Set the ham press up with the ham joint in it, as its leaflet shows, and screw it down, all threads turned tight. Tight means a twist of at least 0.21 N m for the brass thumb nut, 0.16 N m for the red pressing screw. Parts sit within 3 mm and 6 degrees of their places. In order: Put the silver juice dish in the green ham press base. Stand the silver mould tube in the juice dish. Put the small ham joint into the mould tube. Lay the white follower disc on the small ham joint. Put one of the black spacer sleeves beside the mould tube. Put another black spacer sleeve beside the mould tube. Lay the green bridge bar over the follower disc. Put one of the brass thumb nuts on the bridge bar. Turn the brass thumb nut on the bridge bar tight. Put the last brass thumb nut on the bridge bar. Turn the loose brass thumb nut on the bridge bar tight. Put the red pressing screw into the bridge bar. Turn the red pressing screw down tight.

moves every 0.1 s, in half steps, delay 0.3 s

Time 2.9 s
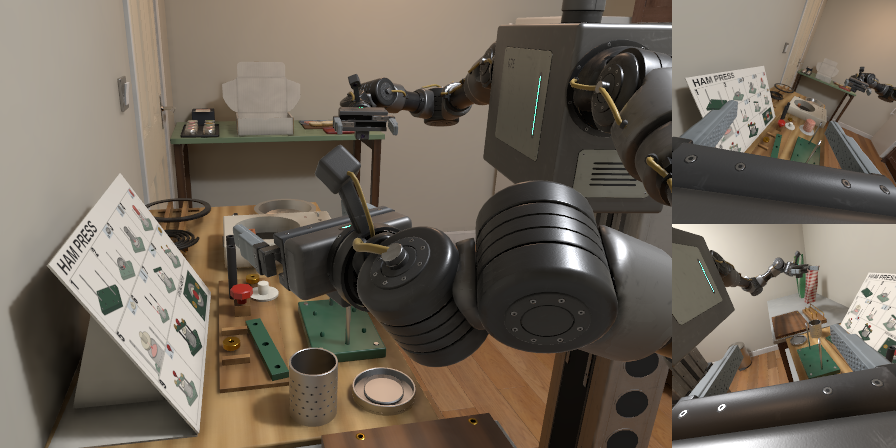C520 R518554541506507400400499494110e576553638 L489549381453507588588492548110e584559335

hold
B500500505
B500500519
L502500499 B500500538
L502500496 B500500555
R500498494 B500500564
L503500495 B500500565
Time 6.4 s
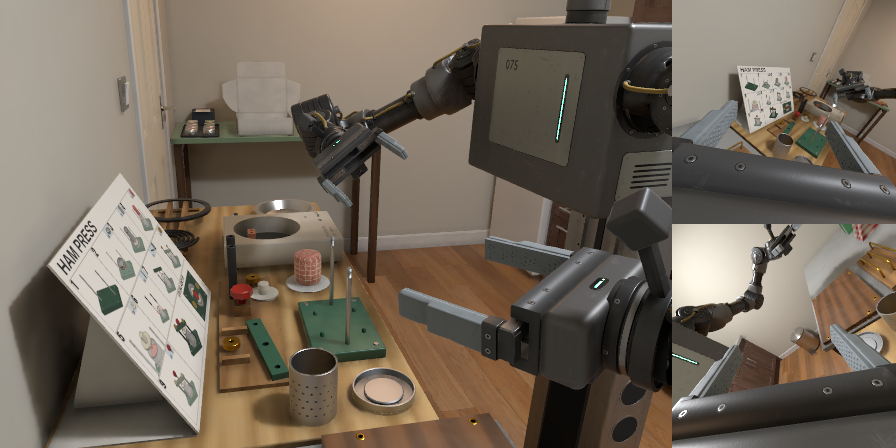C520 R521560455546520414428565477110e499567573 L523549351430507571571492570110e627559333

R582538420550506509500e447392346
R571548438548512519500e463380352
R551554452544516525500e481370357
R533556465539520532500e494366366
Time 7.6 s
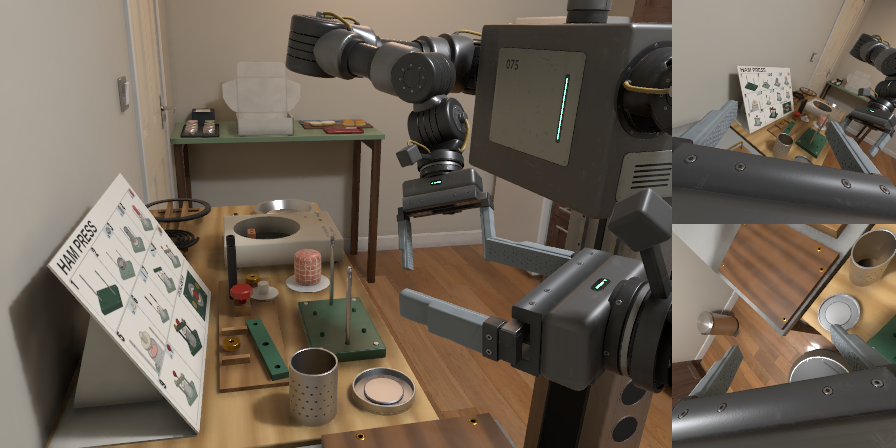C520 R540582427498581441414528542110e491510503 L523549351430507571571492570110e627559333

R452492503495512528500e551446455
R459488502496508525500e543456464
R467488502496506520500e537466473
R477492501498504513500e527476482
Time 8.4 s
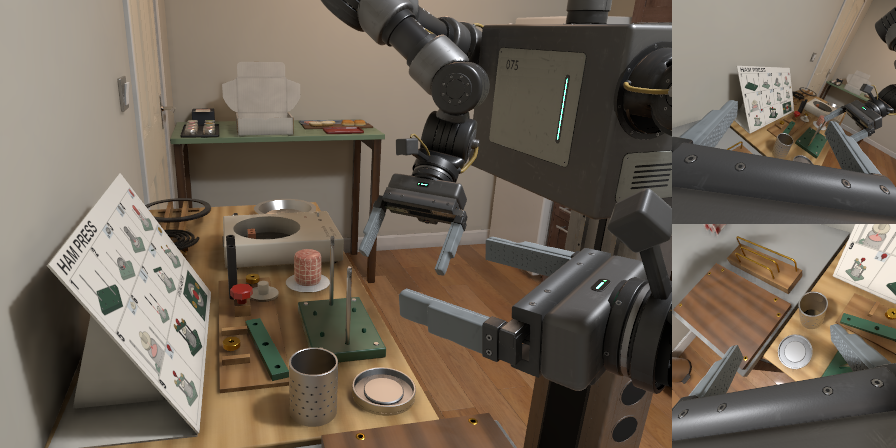C520 R523581427462571441416500554110e509487485 L523549351430507571571491570110e627559333

R503514500e490528495
R508534501500498500500e481556493
R514560504500490500500e463590503
R519578507500480500460e443626526
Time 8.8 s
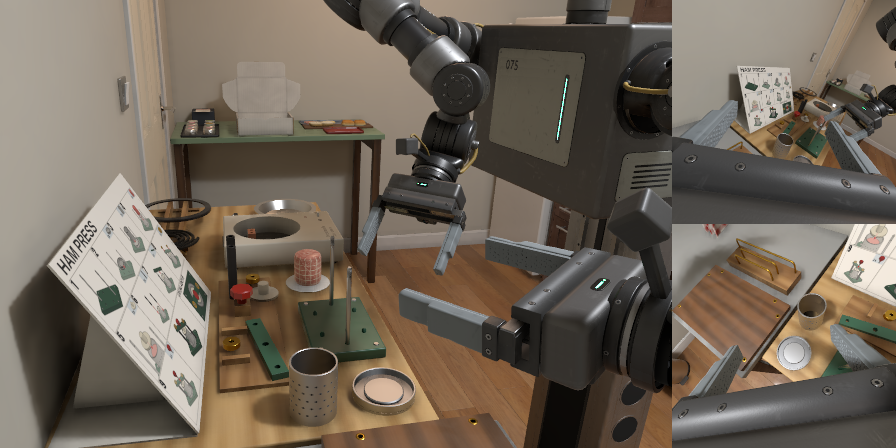C520 R523581427461571441416500554110e509488485 L523549351430507571571492570110e627559333

R525590510500470500460e426648565
R529592512499464498460
R528592513499462498460
R526590509499462498460
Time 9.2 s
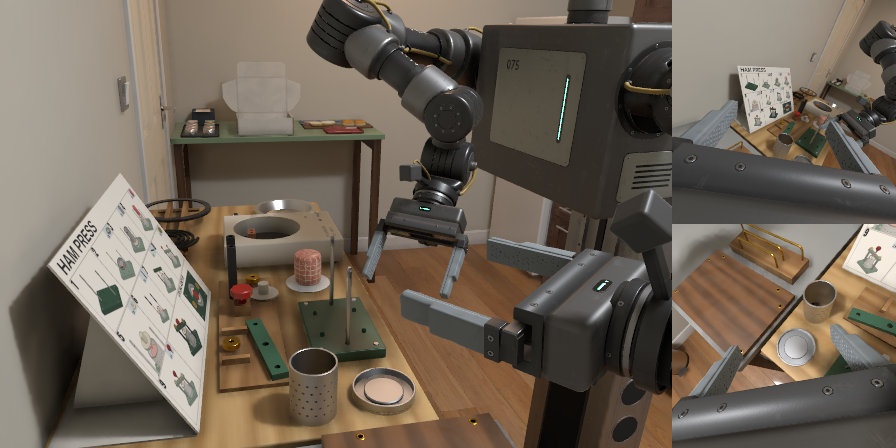C520 R526593427467571438412500547110e503502486 L523549351430506571571491570110e627559333

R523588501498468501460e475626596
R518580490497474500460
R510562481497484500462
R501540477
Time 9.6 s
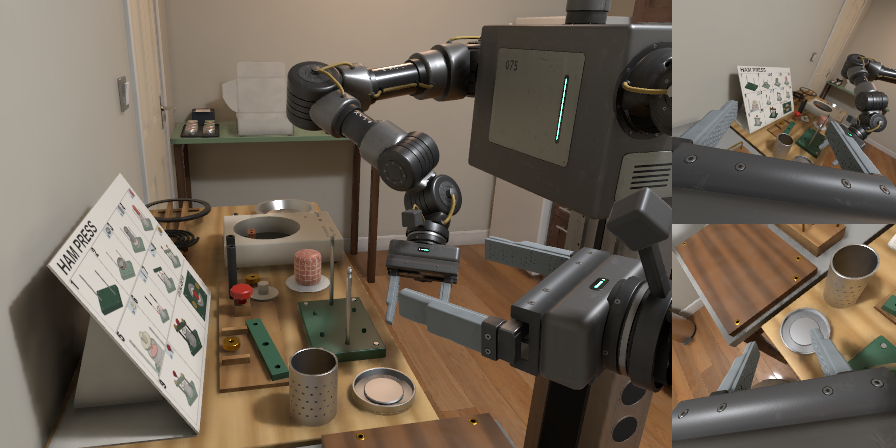C520 R532613429484571432403500523050e489537509 L523549351430507571571492570110e627559333

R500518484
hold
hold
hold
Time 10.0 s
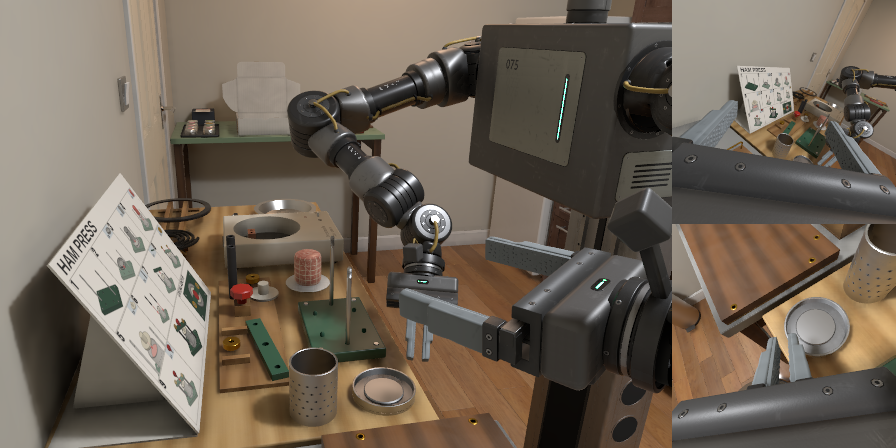C520 R533622426489571430401500516012e490547512 L523549351430507571571492570110e627559333

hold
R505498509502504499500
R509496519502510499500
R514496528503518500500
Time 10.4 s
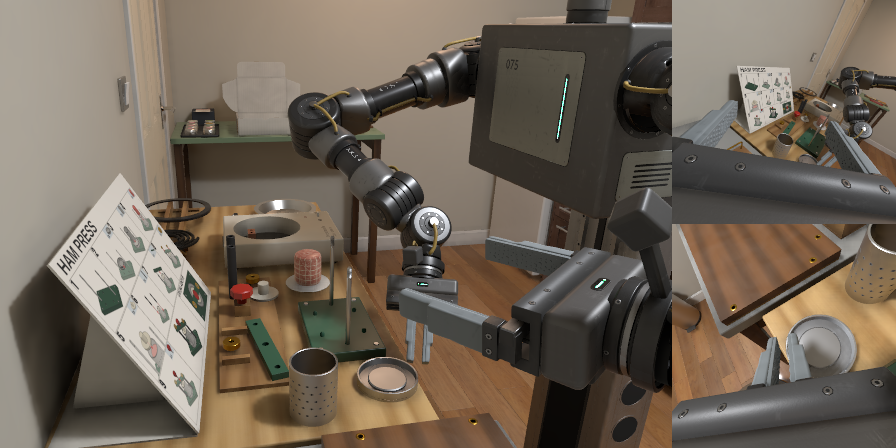C520 R533622426489571430401500516012e490547512 L523549351430507571571492570110e627559333

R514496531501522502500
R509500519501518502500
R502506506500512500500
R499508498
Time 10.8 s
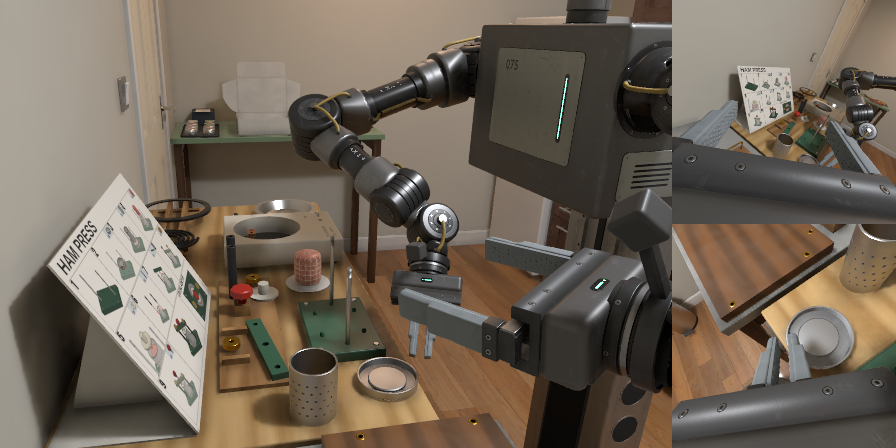C520 R535621430482571432403500525012e491548511 L523549351430507571571492570110e627559333

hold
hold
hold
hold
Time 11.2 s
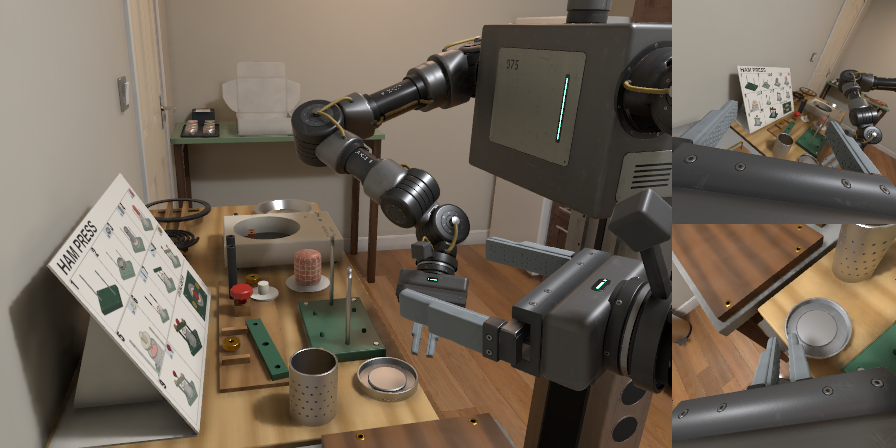C520 R535622431479571433405500530012e492550510 L523549351430507571571492570110e627559333

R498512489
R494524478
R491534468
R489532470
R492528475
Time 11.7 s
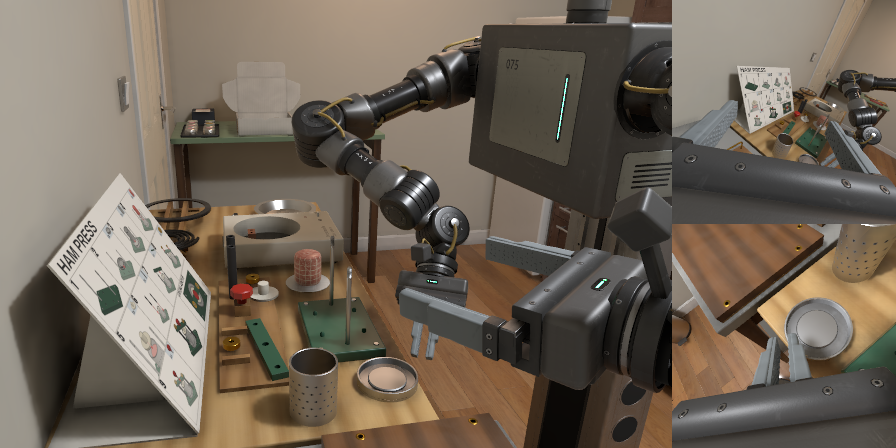C520 R535625429479571433405500530012e493551509 L523549351430507571571492570110e627559333

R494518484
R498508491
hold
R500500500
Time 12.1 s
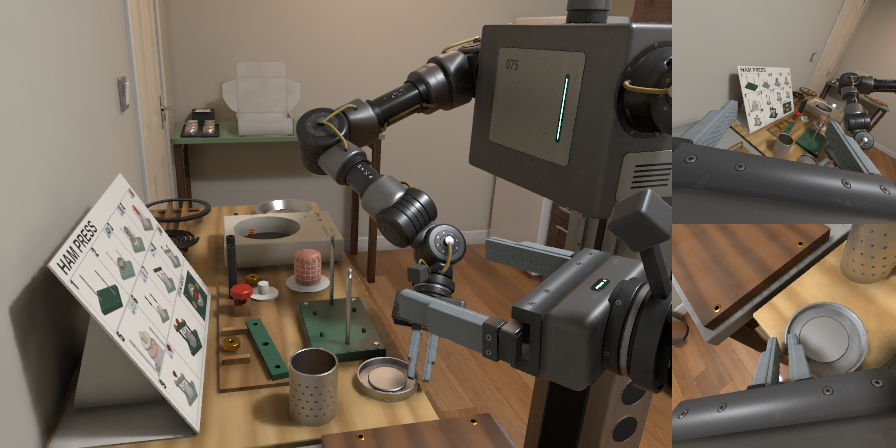C520 R533630424479572433405500530012e495554507 L523549351430507571571492570110e627559333

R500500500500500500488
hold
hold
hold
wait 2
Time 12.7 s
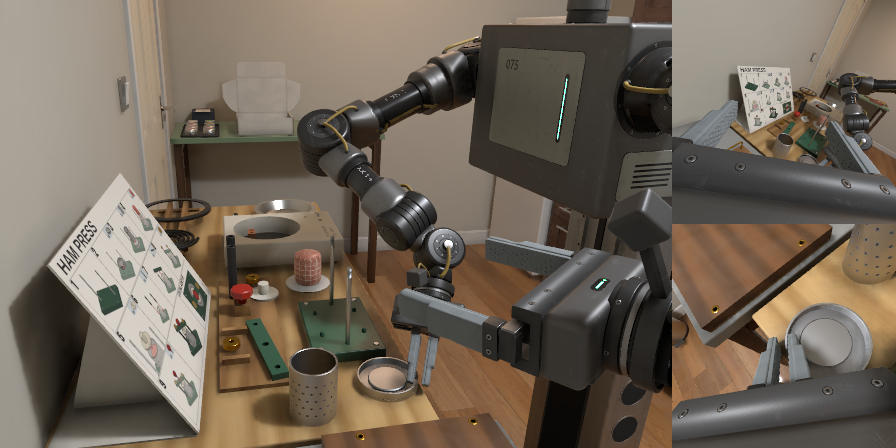C520 R533630424479572433405500530003e495554507 L523549351430507571571492570110e627559333

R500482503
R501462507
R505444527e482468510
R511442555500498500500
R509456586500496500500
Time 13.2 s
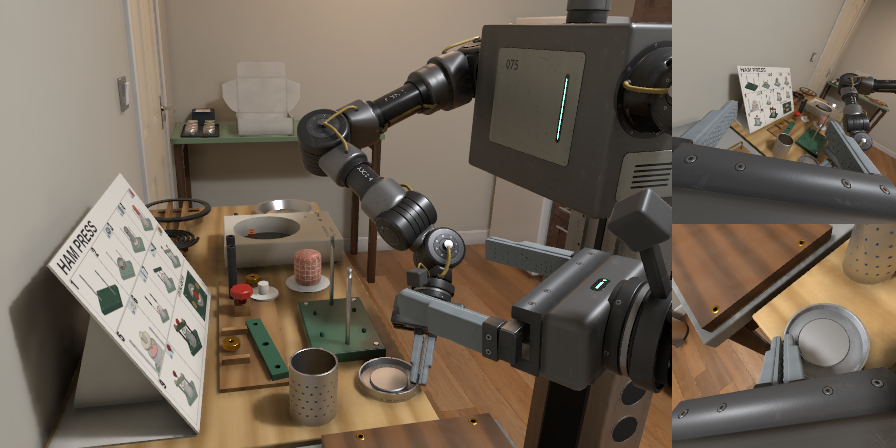C520 R533629424479572433405500530003e495553507 L523549351430507571571491570110e627559333

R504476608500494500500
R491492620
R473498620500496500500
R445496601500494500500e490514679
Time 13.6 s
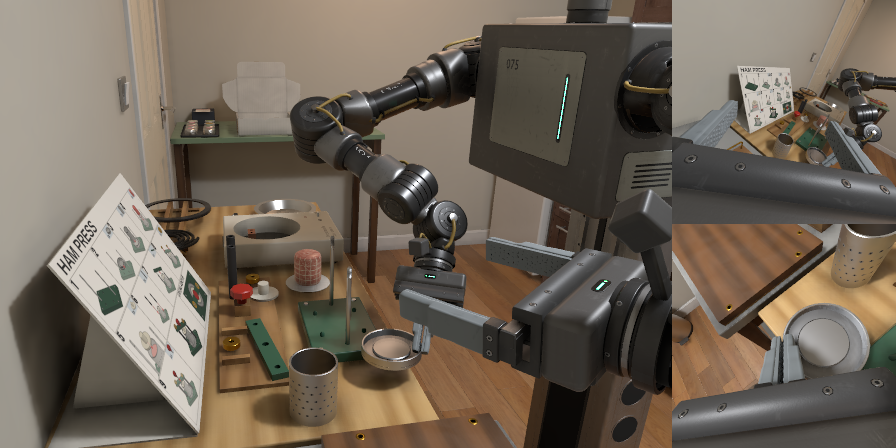C520 R534620432480572433404500529003e491548512 L523549351430506571571492570110e627559333

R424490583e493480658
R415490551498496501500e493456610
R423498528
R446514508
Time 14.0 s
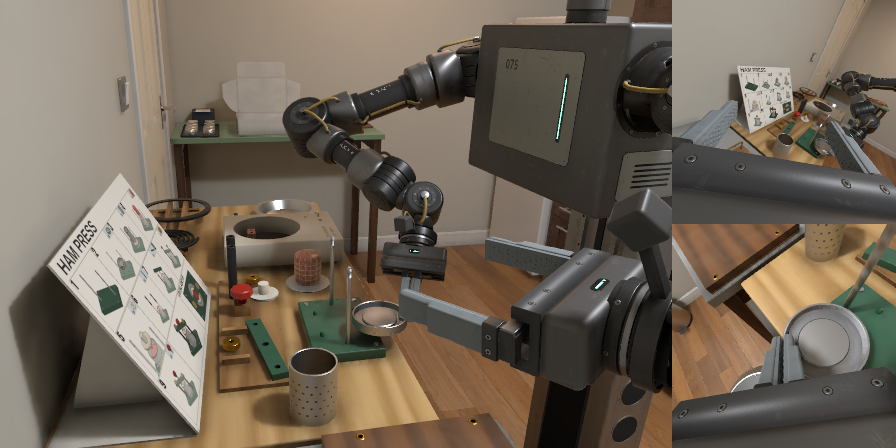C520 R530619454482572433403500526003e487552541 L523549351430507571571492570110e627559333

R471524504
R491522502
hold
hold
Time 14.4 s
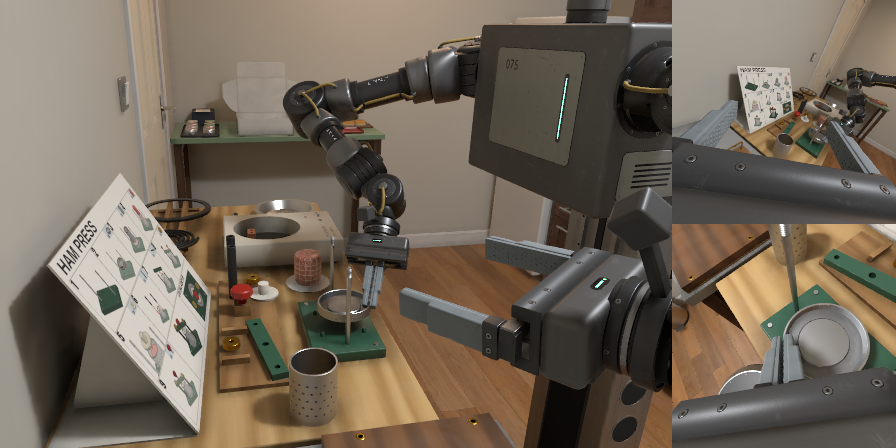C520 R515619461483572432403500524003e486547558 L523549351430507571571492570110e628559333

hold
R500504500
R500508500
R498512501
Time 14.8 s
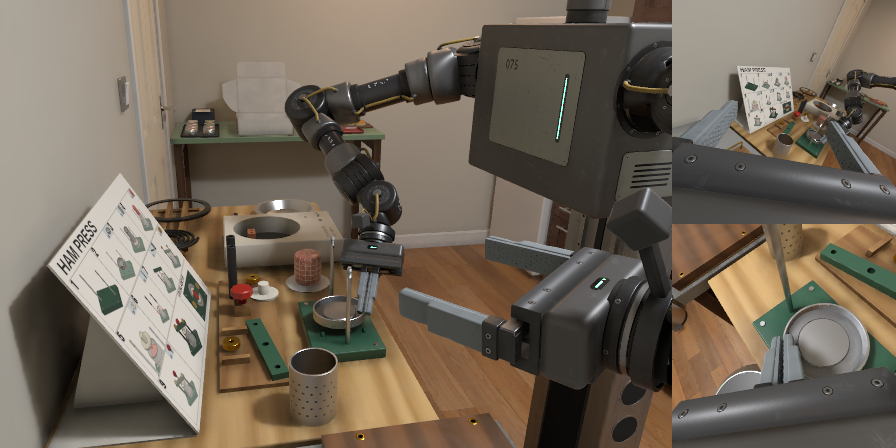C520 R514621462483571432403500524003e487548559 L523549351430507571571492570110e627559333

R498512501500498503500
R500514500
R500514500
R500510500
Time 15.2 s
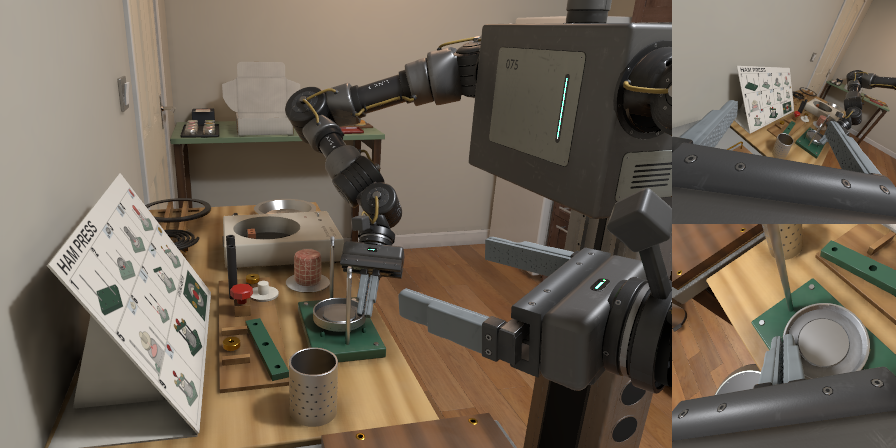C520 R514623462483572432403500524003e488550559 L523549351430507571571492570110e627559333

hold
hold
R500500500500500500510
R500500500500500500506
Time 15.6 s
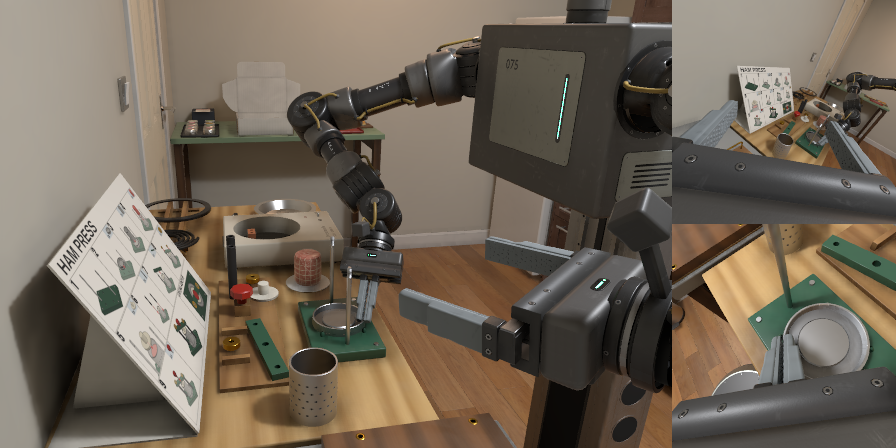C520 R514625462483571432403499523003e488552560 L523549351430507571571492570110e627559333

hold
hold
R503498503
R505486512
R506472522
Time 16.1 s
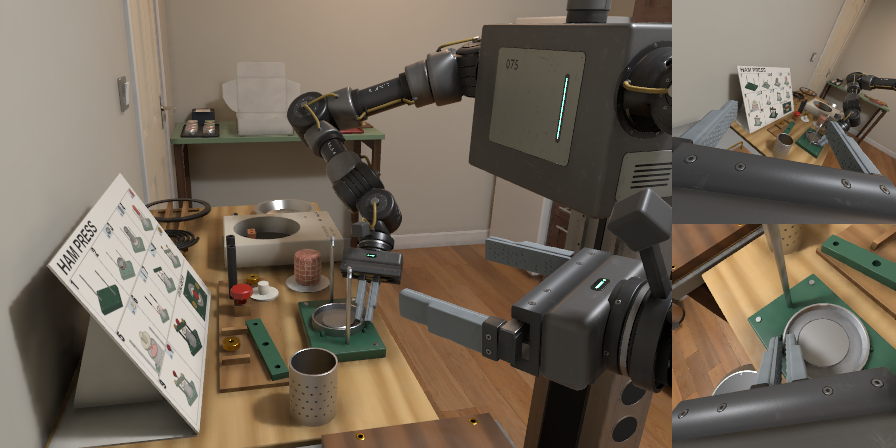C520 R514625462483571432403499523007e488552560 L523549351430507571571492570110e627559333

R509456519502502499500
R508446503503504497517e476438473
R498438470507508496500e459394402
R480436441513512497540
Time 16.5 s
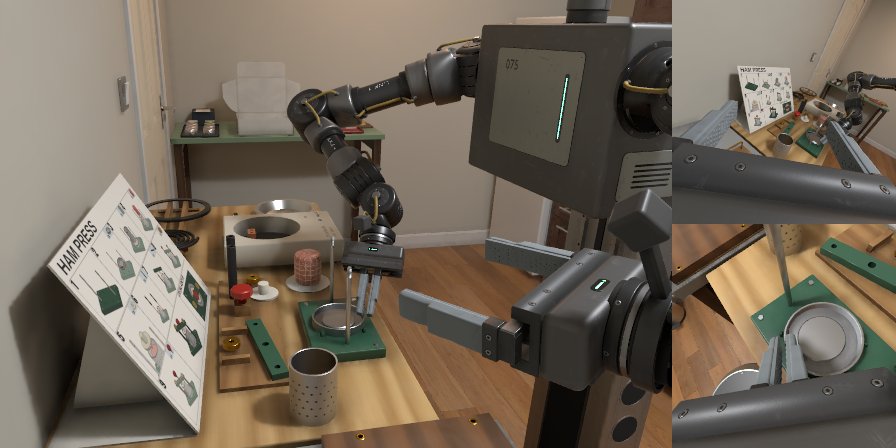C520 R515621465483572432403499524007e488549562 L523549351430507571571492570110e627559333

R461438420516514497540
R450442410516514497540
R451452405514514495540
R455462401513512497539
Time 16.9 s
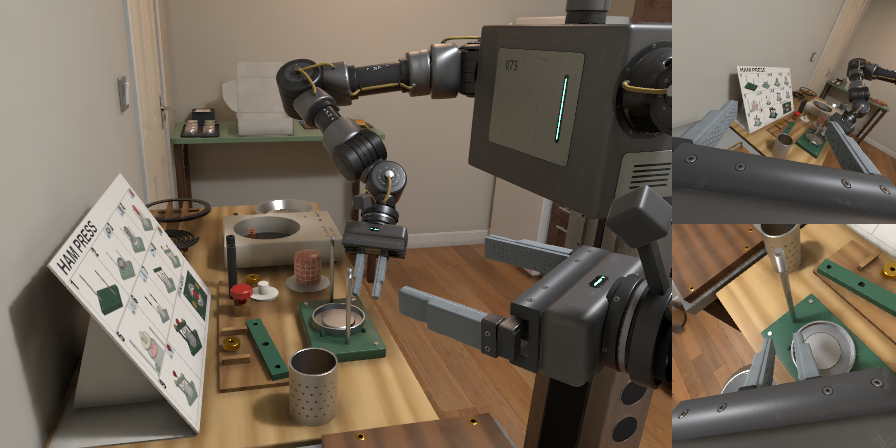C520 R512609456481576438405500530039e482526539 L523549351430507571571491570110e627559333

R457476397512510495500e532448392
R459490393510510496500
R463510397509508498500
R466528407
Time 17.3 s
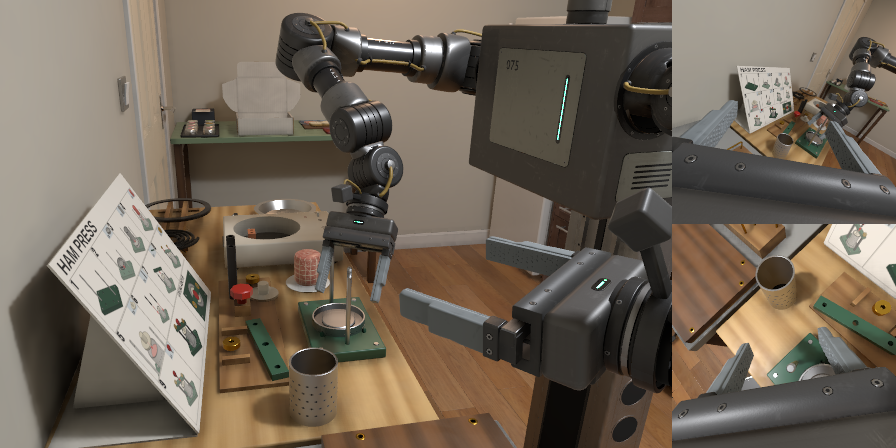C520 R503602437478581446407500537092e486509516 L523549351430507571571492570110e627559333

R474536435
R483534462500500500500
R492522485
R497510497
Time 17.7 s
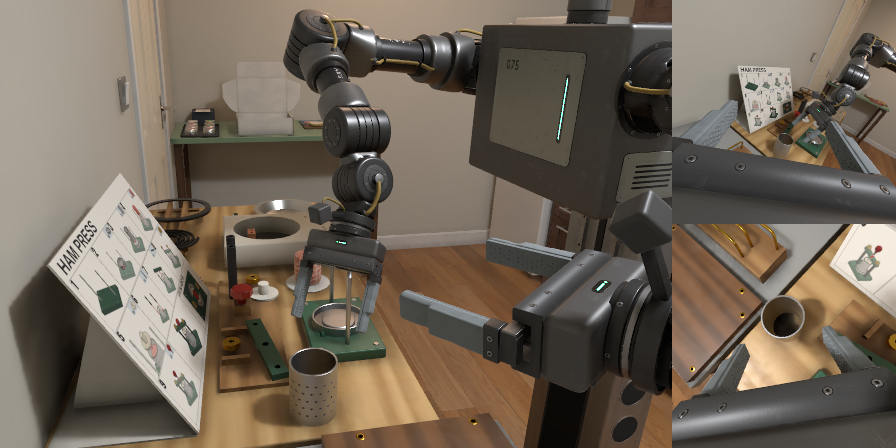C520 R497605418477584450409500541092e491512501 L523549351430506571571491570110e627559333

hold
hold
R498512494
R492524488
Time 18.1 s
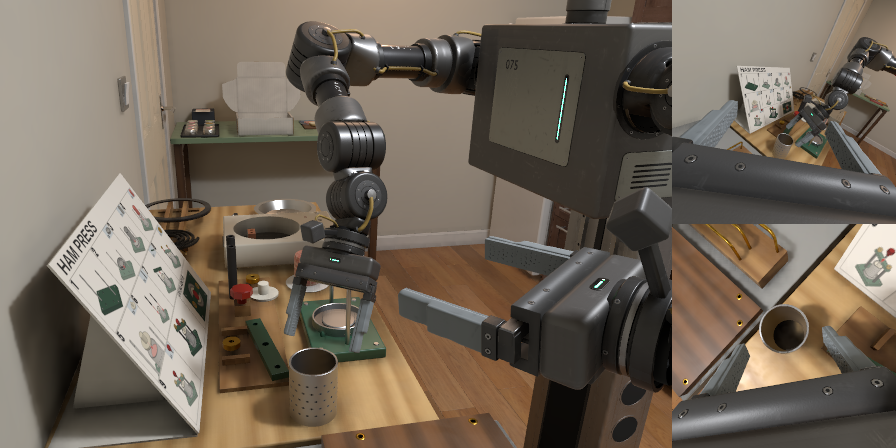C520 R496608417477584451409499541092e492515500 L523549351430507571571492570110e627559333

R490536480499500498500
R487540477
R489540478
R490532482
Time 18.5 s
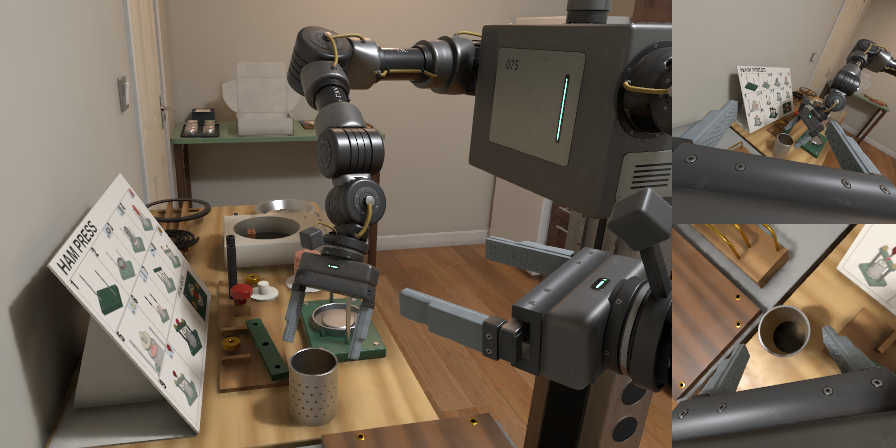C520 R495612414478584450409500541092e493518498 L523549351430507571571492570110e627559333

R494522490
R496514493
hold
R499502498
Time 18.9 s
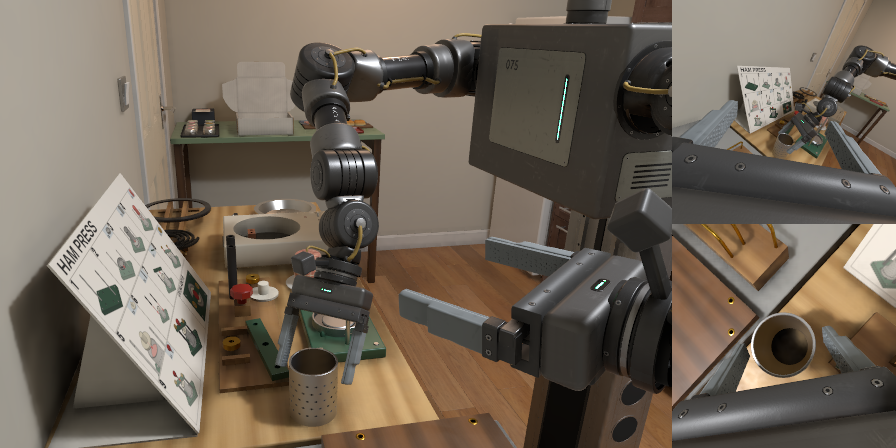C520 R493618411478584450409500541092e494524496 L523549351430507571571491570110e627559333

hold
R500500500498500501468
hold
hold
hold
